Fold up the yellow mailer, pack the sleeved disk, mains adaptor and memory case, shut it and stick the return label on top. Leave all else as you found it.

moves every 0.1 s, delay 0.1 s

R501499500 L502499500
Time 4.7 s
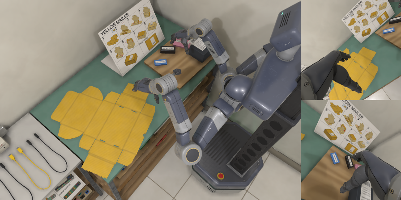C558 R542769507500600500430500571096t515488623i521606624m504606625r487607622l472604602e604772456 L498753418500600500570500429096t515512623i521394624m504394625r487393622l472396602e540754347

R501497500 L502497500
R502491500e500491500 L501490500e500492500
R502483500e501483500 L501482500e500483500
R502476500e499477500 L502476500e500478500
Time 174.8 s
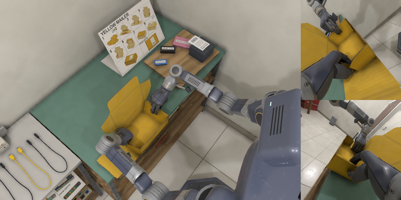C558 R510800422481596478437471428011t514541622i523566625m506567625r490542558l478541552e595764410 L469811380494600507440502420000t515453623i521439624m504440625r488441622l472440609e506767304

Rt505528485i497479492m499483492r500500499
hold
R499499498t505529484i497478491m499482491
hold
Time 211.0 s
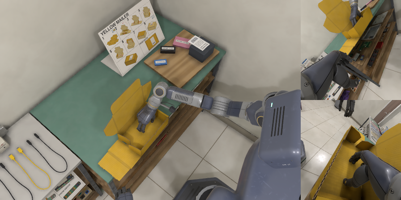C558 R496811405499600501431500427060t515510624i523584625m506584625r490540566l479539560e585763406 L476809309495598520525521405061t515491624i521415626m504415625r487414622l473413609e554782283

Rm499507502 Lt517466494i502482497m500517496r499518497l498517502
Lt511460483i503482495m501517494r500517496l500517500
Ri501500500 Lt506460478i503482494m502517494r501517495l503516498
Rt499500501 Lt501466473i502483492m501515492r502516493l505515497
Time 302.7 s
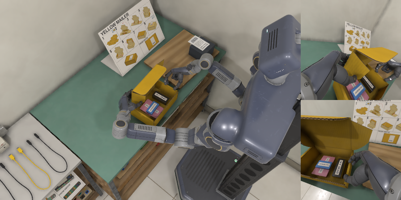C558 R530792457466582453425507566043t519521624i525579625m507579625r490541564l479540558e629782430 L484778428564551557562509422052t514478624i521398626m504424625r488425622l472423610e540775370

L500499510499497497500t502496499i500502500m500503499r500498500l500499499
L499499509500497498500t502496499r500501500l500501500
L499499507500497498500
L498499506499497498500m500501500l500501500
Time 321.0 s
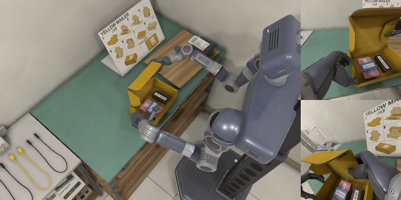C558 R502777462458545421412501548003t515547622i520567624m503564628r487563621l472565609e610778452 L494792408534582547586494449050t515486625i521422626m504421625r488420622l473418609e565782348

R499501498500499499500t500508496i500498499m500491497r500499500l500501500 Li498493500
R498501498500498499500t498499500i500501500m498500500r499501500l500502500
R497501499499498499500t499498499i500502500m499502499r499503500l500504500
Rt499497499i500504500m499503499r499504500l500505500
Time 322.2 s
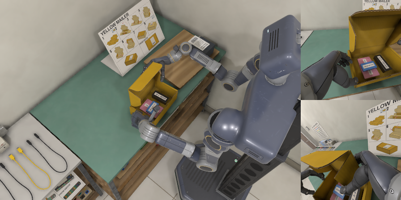C558 R502778462463548420410502543096t516484620i520600626m502590625r487593622l472593608e609777454 L494792408534582547586494449050t515486624i521421625m504421625r488420622l473418609e565782348

R504500502501498500500i501500499
R504500503500498499500t499513502i501500498
R503500504500497499500t497511501i500497498
R503500504t496510500
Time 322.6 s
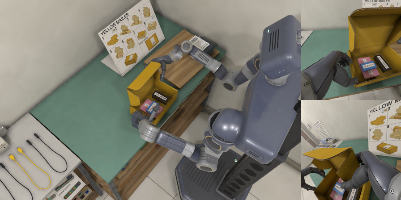C558 R504777462466549420408502540080t518499624i521595627m504592625r487593621l473591609e609777455 L495792408534582547586494449050t515486625i521421626m504421625r488420622l473418609e565782348

R503501505501498500500
R503501505501497499500t495507500
R502501506500497499500 Lt499500500i499493500
R502501506500498499500t496504500
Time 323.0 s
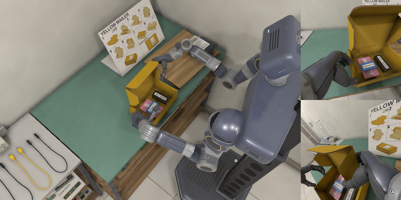C558 R506777464469550419407503537072t514505624i521591625m504592625r487593621l473591609e609776456 L495792408534582547586494449050t515486625i521421626m504421625r488420622l473418609e565782348

R502500506t498502500
R502500506501499500500t499501500
R502500507t500500501
R502500507501499499500t501500501
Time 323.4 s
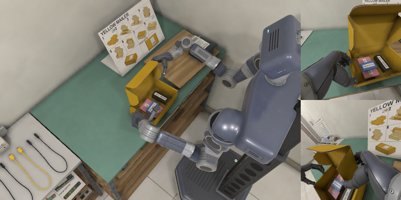C558 R507778466471551419406503535072t513504624i521591625m504592625r487593621l473591609e608775458 L495792408534582547586494449050t515486625i521420625m504421625r488420622l473418609e565782348

R501500506
R501500506t502500500
R502500506501500500500t502499500 Lt499500499
R503500505t501498499
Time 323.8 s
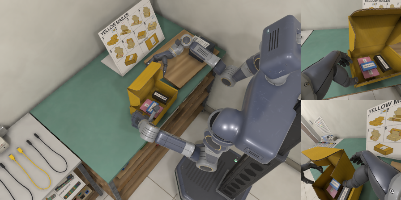C558 R508778469472552419406503535073t514504625i521591625m504592625r487593621l473591609e607774460 L494792408534582547586494449050t515486625i521421625m504421625r488420622l473418609e565782348

R503500505501500499500
R504500507501500499500
R511498515t501499500 Lt500500501i498493501
R519496524
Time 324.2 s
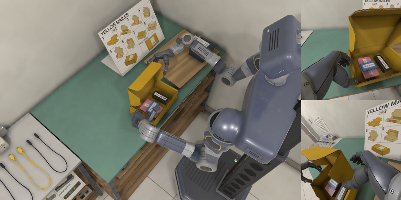C558 R510778472473553420406504535074t514503624i521591625m504592625r487593621l473591608e607774460 L494792408534582547586494449050t514486624i521421625m504421625r488420622l473418609e565782348

R522495528
R521493526500500499500 Lt501500500
R515485521500503497500
R509474514500506494500
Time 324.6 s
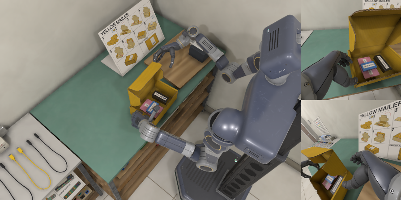C558 R519775484472554420407505536075t515502624i521591625m504592625r487593621l473591608e609773464 L494792408534582547586494449050t514485624i521421625m504421625r488420622l473418609e565782348

R500463504499508490500
R492456496499510488500
R486458487500510488500 Lt501501500
R483464481500509489500e484484514
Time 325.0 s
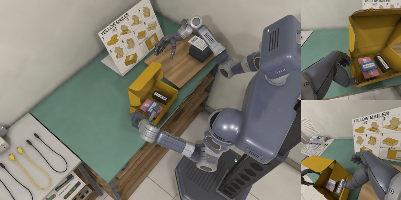C558 R518758485470557424414518548075t515502624i521592625m504592625r487593621l473591608e607769469 L494792408534582547586494449050t515486624i521421625m504421625r488420622l473418609e565782348

R479473474501506491500e483486510 Li499492501
R476482469502504494500e480488505
R472490462503501495500
R469496458503499497500
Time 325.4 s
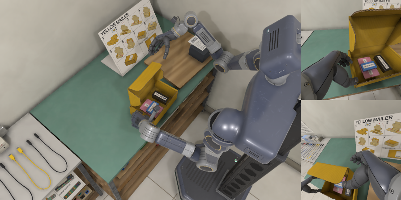C558 R508748473471563428421527555075t515502624i521592625m504592625r487593621l473591608e599763474 L494792408533582547586494449050t515486624i521421626m504421625r488420622l473418609e565783348

R468500455504499497500
R471500458504499498500 Li498492500
R482500474
hold
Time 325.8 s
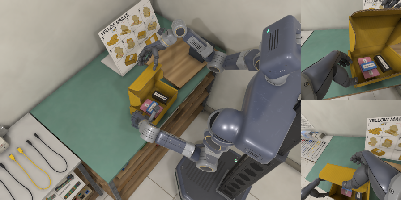C558 R495748455475568431421527555075t515502624i521592625m504592625r487593621l473591608e588759471 L494792408534582547586494449050t515486624i521421626m504421625r488420622l473418609e565783348

R500500501500500500500
Li498491500
R501502500
R503512496501499499500
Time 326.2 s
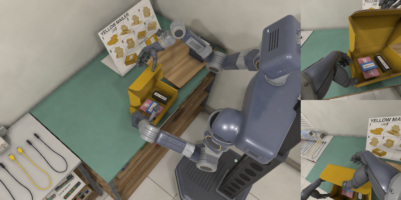C558 R495748454475568431421527555075t515502624i521592625m504592625r487593621l473591608e587758470 L494792408534582547586494449050t515486624i521421625m504421625r488420622l473418609e565783348

R506522492502499498500 Lt499500500
R512524485504498496500
R517520479506497494500 Lt499499500
R519518476507497494500
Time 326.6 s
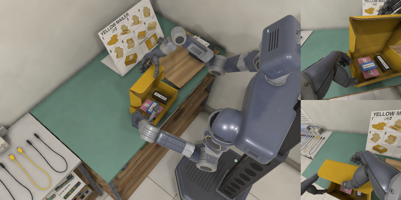C558 R499756449480572434421528555075t515502624i521592625m504592625r487593621l473591608e590762468 L494792408534582547586494449050t515486624i521421625m504421625r488420622l473418609e565783348

R519518475507497494500t499500500
R518518475507497494500e506506495
R517518477509497494500 Li499492500
R515517481513498497500r500498501l499503499
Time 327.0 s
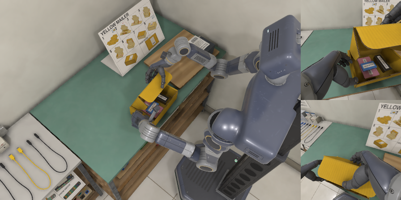C558 R507764439489581442422529555075t515501624i521592625m504592625r487594621l473592608e593766465 L495792408534582547586494449050t515486624i521420625m504421625r488420622l473418609e565783348

R512517485517498500500
R509517488521497501500r500497501l500502499
R507517490523497502500
R505516493522498503500 Li499493501
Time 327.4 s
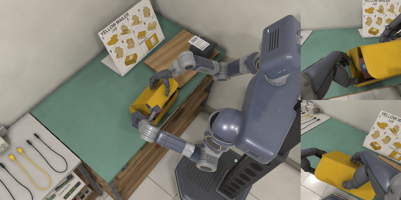C558 R512772434491594467420513558076t515501624i521592625m504592625r488593622l472594607e595768462 L495792408534582547586494449050t515485624i521420625m504421625r488420622l473418609e565782348

R503516494521499503500t500501500
R502516496520500502500l500499500 Lt498500500
R501517497519501502500e500501498 Li498493501
R499518499516501503500l500499501
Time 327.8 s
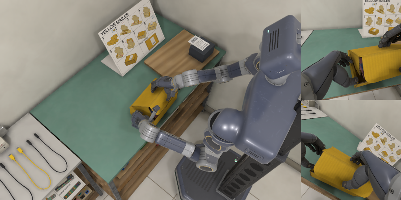C558 R513778432487599497419491558075t515502624i521592625m504592625r488591622l473593607e596770460 L495792408534582547586494449050t515485624i521420625m504421625r488420622l473418609e565782348

R499518500512501505500m500500501r500501500l500499501
R500517500509500507500t500501501 Lt501500500
R502515500506500507500l500501500
R501510501500500500500
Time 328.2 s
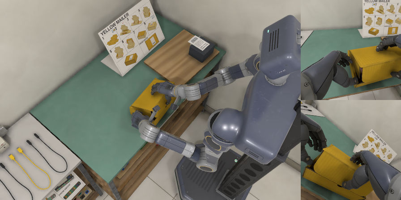C558 R513785432479597515421474555077t515501624i521592625m504592626r488592622l473592608e599772458 L495792408534582547586494449050t514486624i521420626m504421625r488420622l473418609e565782348

R499506501495500493500
R499506502495500493500t500504501i500496501m500498500r500495500l500497501
Rt500506500i500494501m500496500
Rm500495500r500500499 Li498494500
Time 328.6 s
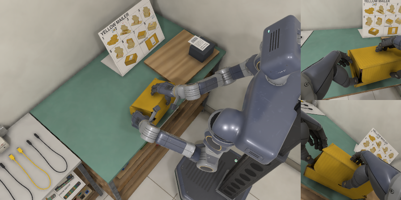C558 R513786432482598512420478556078t515502625i521593625m504595625r488591622l473590609e600772458 L495792408534582547586494449050t515486624i521420626m504421625r488420622l473418609e565782348

R500507501r500500499l499500500
R500506501r500499500
R500503502501501500500
R499499504503501503500
R498498504r500499500 Li498495500
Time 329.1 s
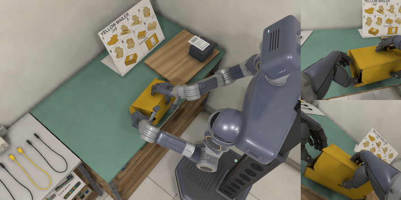C558 R513786432481597514420477556076t515502624i521592625m504593625r488590621l473587610e600772458 L495792408534582547586494449050t515486624i521420625m504421625r488420622l473418609e565782348

R497499504500500501500t500506500i500495500m500497500r500499500l500501499
R497501504t499506500l500500499 Li498495501
Rt499506500i500496500m500498500r500499500l499500499
R500503502m500498500l499500499
